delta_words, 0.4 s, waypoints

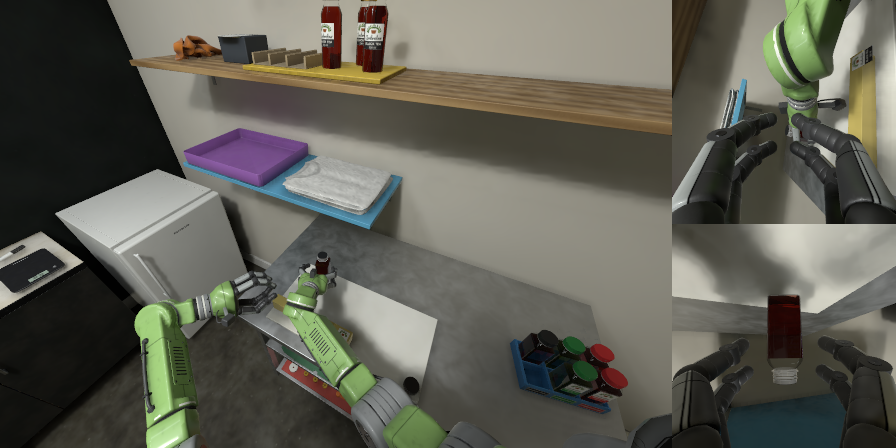R -57 713 571, 14 50 86, -99 0 16, 75, tips 18 -46 146, 18 46 146, -18 46 146, -18 -46 147. L -185 584 412, 85 21 49, -4 94 -34, 15, tips 19 15 147, 18 -15 146, -18 -15 146, -18 15 146. Base. Camera 826, 0 65 76, 100 0 0

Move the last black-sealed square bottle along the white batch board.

R right 8 down 28 away 48 tipaway 0 open 1t500500500i500501500m500501500r500499500 L away 1 open 1t500501499i500500500m500500500r500500500 B500500500
